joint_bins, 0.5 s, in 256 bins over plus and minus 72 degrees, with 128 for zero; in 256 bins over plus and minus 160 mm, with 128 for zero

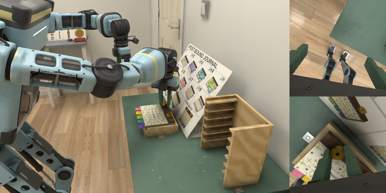R joints 88 -6 -63 43 54 -92 165, 595 3 73, -1 0 -100, 85 -52 -1, 25. L joints 102 51 -85 116 84 -90 -99, 434 225 161, 0 0 -100, 27 -96 0, 110. Torso joints 451. Base. Camera 390 -822 543, 12 88 -46, 99 -16 -3

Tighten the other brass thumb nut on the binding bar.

129 129 125 128 131 129 85 92 128 128 128 128 128 128 128 255 128 128 128 128
